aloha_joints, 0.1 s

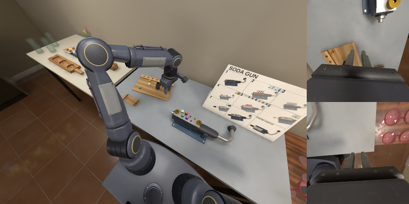R joints -11 -15 -33 108 -27 79 -17, 267 -420 182, 0 0 -100, -1 -100 0, 20. L joints 21 24 40 97 -35 74 -72, 448 198 132, 0 -1 -100, -98 21 0, 22. Torso joints 496. Base. Head 33 54. Camera 33 39 620, 49 31 -81, 54 -84 0
[0.360, 0.419, 0.694, 1.696, -0.617, 1.292, -1.249, 0.20, -0.200, -0.267, -0.574, 1.883, -0.479, 1.370, -0.292, 0.18, 0.496, 0.000, 0.000, 0.000, 0.567, 0.948]

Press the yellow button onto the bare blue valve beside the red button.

[0.422, 0.462, 0.646, 1.608, -0.644, 1.293, -1.334, 0.20, -0.199, -0.266, -0.574, 1.883, -0.479, 1.370, -0.291, 0.18, 0.496, 0.000, 0.000, 0.000, 0.567, 0.948]
